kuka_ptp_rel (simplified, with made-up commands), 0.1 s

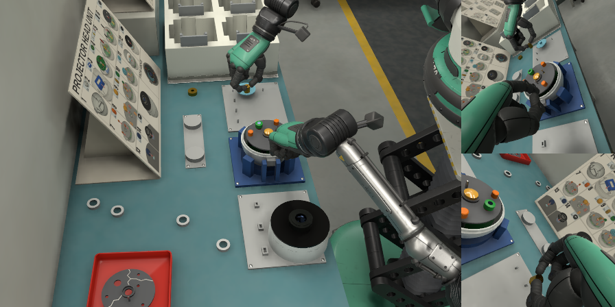R joints 79 63 -79 114 70 -52 16, 505 -154 888, 1 0 -100, 78 62 1, 2, tips 18 34 106, 19 57 109, 6 44 67, -10 40 60, -21 40 54. L joints 30 55 -20 130 78 -75 -16, 403 138 928, 3 -4 -100, -43 90 -5, 0, tips 33 -78 95, 29 -110 122, 5 -40 64, -10 -37 59, -22 -38 55. Torso joints 231. Base. Camera 502 860 1672, 3 -71 -71, -100 -4 0

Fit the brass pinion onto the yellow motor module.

R: PTP_REL {A1 1.81, A2 -1.35, A3 -1.20, A4 0.71, A5 1.32, A6 -0.26, A7 -1.00}
R: GRIP(0.0)
R: SET_thumb({thumb_x 0.0, thumb_y 1.7, thumb_z -0.6})
R: SET_index({index_x 0.1, index_y -0.1, index_z -1.0})
R: SET_middle({middle_x 0.0, middle_y 0.0, middle_z -1.8})
L: PTP_REL {A1 -0.04, A2 -0.02, A3 -0.03, A4 -0.07, A5 -0.02, A6 0.03, A7 -0.06}
